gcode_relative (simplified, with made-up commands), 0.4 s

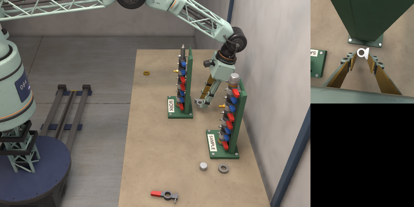R 997 -6 54, -29 -1 -96, -1 100 -1, 45. Base. Camera 777 -1170 977, -1 78 -63, 100 1 -1

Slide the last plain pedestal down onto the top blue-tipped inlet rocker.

G91 G1 X17.2 Y-8.9 Z-0.4 A-0.2 B-0.3 C-30.2 S35.6
